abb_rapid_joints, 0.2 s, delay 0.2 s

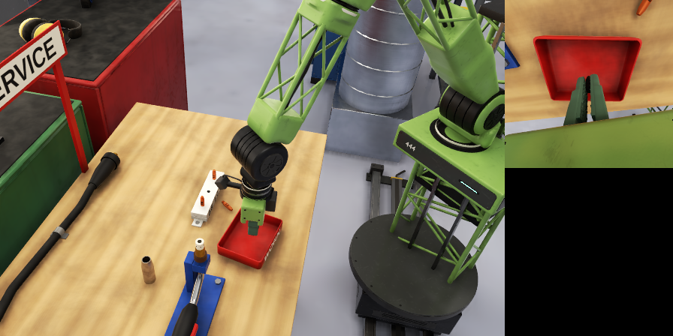R joints 2 39 115 0 26 -140, 775 -27 31, 0 0 -100, -67 -74 0, 8. Torso joints 631. Camera 1187 523 841, -44 -61 -66, -83 56 4
MoveAbsJ [2.2,39.2,114.9,-0.1,25.6,-140.0], vmax, fine, tool0;
g_MoveTo 7.8;
Set_torso [631.0];

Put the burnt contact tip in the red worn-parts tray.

MoveAbsJ [2.2,40.6,115.2,-0.1,23.9,-140.0], vmax, fine, tool0;
g_MoveTo 0.3;
